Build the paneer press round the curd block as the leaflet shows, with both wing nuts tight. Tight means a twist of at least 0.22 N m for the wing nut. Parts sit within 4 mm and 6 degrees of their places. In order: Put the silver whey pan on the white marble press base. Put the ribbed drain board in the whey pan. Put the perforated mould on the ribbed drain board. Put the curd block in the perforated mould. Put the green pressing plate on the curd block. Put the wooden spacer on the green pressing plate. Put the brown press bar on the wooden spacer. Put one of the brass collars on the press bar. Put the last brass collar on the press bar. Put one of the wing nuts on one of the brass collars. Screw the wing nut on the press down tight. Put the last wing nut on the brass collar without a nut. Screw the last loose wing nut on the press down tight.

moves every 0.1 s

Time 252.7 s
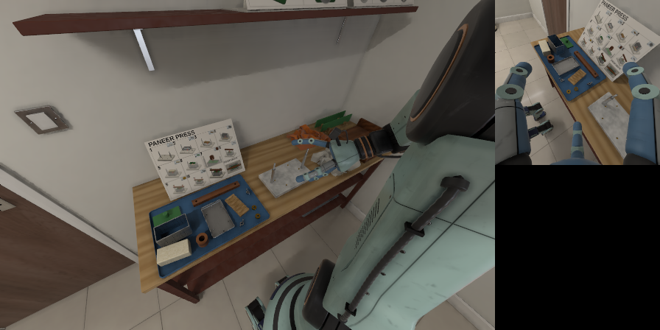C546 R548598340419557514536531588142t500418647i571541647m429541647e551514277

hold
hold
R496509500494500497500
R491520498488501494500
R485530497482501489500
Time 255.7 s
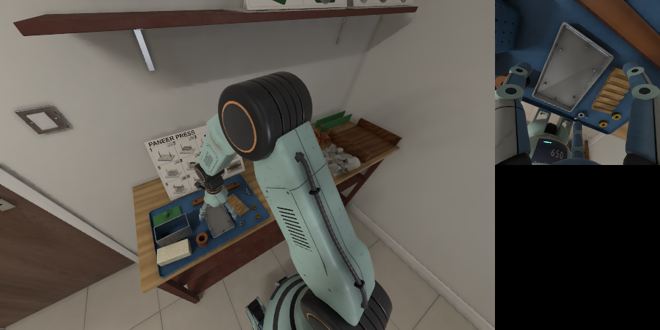C546 R472665340500600500586500551142t500418647i571541647m429541647e509534302

R500508500500501500500
R501516499
R501520498501501500500
R501520498
R500515499
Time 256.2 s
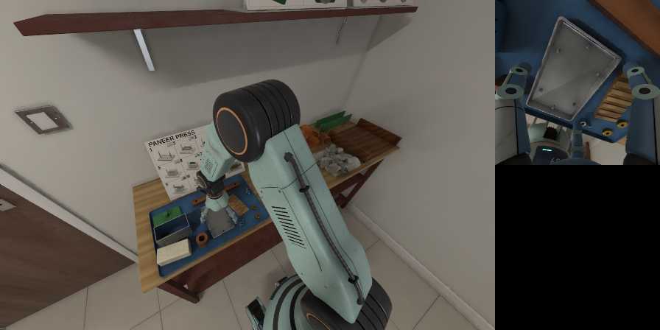C546 R473673340500600501587500550142t500418647i571541647m429541647e506538305

R500510500500501501500
R500505500
R500502500500500500500
R500500500
hold
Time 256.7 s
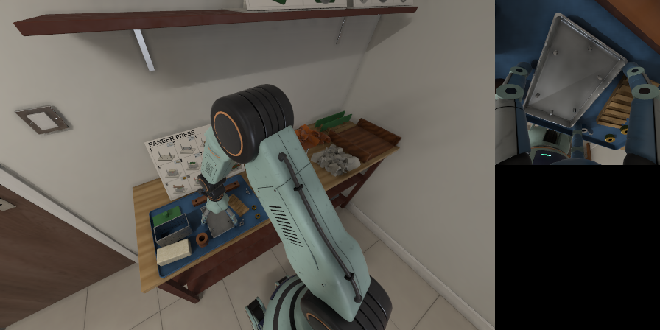C546 R473676340500600501587500549142t500418647i571541647m429541647e505539306

Rt500506500i495497500m505497500
Rt500512500i490494500m510494500
Rt500512500i490494500m510494500
Rt500506500m509495500
Rt500496500i504501500m510493500
Rm510492500
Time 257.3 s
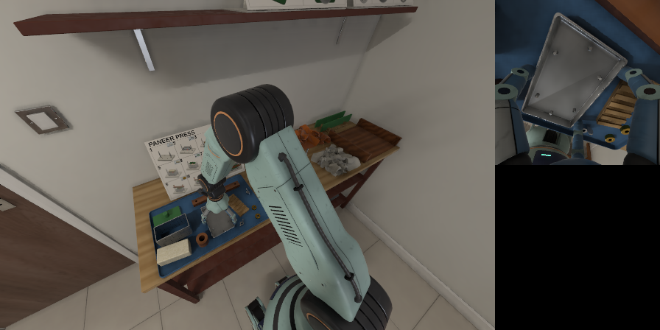C546 R473676340500600501587500549130t500424646i563537646m440537646e505539306

Rt500501501i498498501m500498501
Rt500510502i490494501m501498501
Rt500516503i484491502m504496502
Rt500516503i486490502m510493502
Rt500514503i491490502m510492502
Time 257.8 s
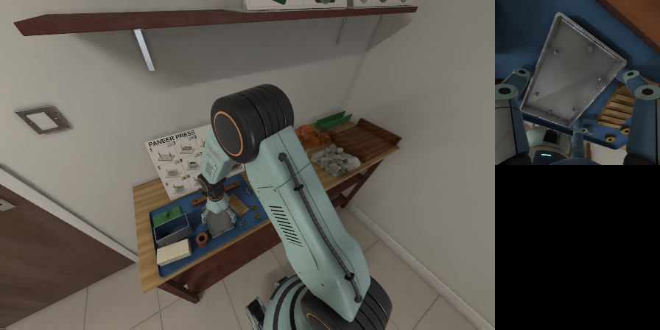C546 R472676340500600501587500549124t500424646i557537647m444534647e505539306

R500498500t500512502i495490501m508492501
R501490500i496489501m505492500
R503479502500502500500i497489501m504491500
R514469508500507500500t500512503m502491501
R525462515500513500500
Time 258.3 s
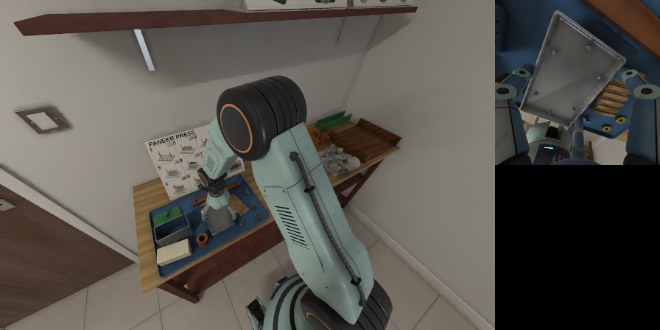C546 R475668341500600501589500545123t500423646i558534647m447533647e510534303

R533460520500517500500i497490501m501491501
R537461522500519500500
R540460524500521500500i498490501m500492500
R540460525500521500500m500492500
R540460525500521499500
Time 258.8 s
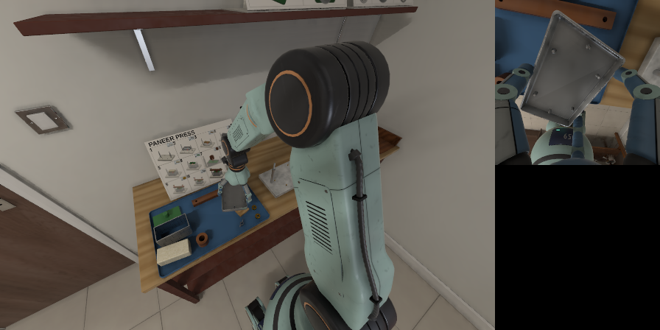C546 R495646354499600501599501510123t500422646i558534648m446533648e526524296

R541461525499521499500
R542465526500522500500
R545469528500523500500
R548476530500525499500
R549483531500526499500
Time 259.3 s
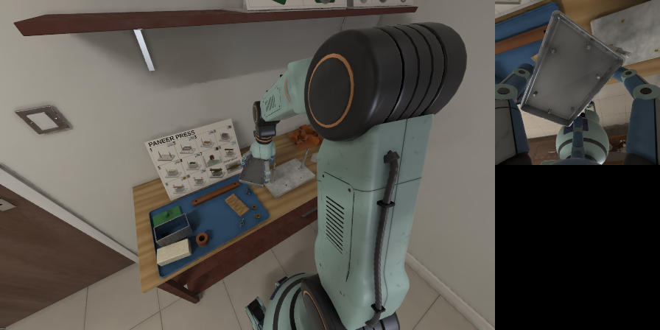C546 R520628368499600501594501467123t500422646i558534648m446532648e536521294

R550491532500526499500
R551497532500527499500
R552499533500527499500
R551502533500526500500
R546515530500524500500
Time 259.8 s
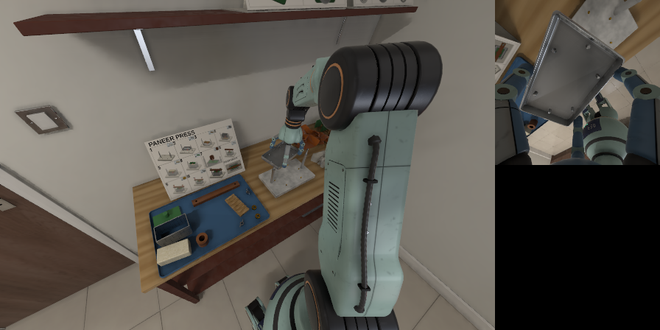C546 R548625386499600500566501425123t500422646i558534648m446532648e544526306

R539530525501520499500
R525546516501513499500
R509556507
R501559502501501499500
R499555500
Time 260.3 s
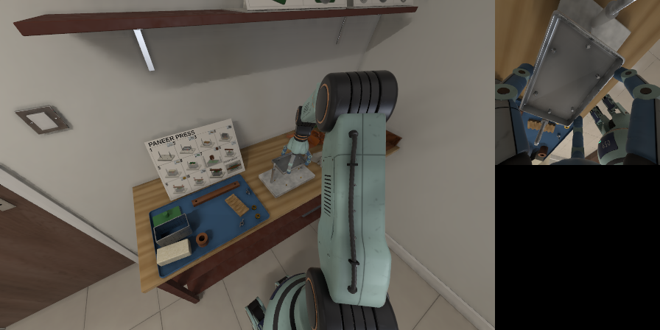C546 R560650393499600500549501413123t500422646i558534648m446532648e550538321

R499543500
R499530500
R499515500t499515503i499492500m500492500
R500505499
hold
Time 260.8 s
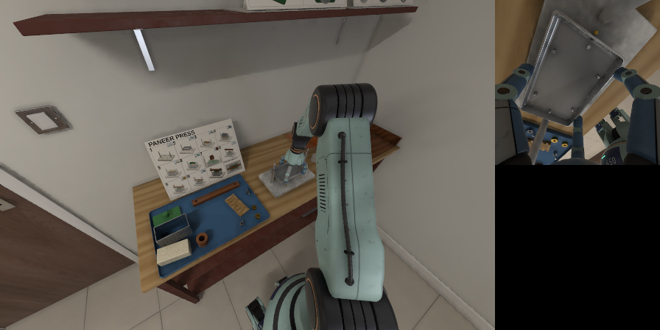C546 R560664393500600501549501413123t500422646i558534648m446533648e550545327

hold
hold
R500500500
R501502500
R503504500
R503504500
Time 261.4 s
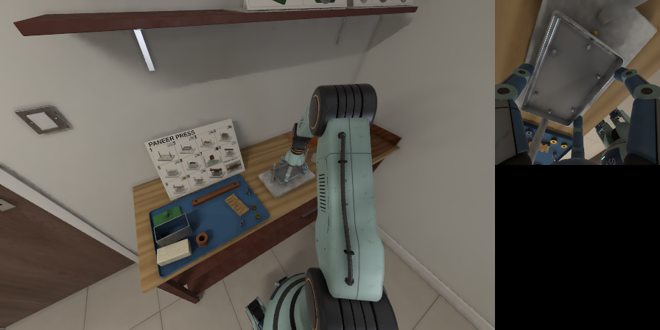C546 R560665393500600501549501413123t500422646i558534647m446533648e550545327

R503504500
R501504500
R500504500500499500500
R500504500
R500504500
